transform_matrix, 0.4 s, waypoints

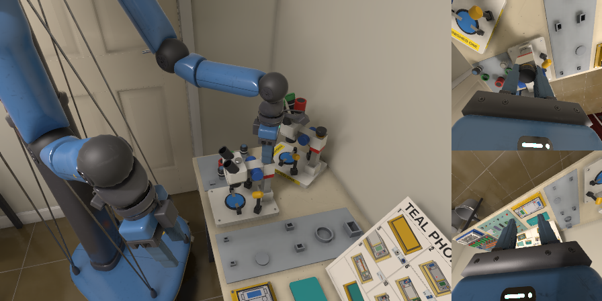R 396 -391 299, 32 0 -95, 0 100 0, 44. L 567 4 205, 2 0 -100, -15 -99 0, 32. Base. Camera 543 -684 801, -11 75 -65, 99 14 -1
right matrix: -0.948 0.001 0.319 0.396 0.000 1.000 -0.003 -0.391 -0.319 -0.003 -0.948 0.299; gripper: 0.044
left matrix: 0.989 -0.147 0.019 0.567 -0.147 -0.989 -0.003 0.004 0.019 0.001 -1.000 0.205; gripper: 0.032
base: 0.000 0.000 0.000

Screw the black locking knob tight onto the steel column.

left matrix: 0.982 -0.186 0.018 0.567 -0.186 -0.983 -0.006 0.004 0.019 0.002 -1.000 0.206; gripper: 0.048
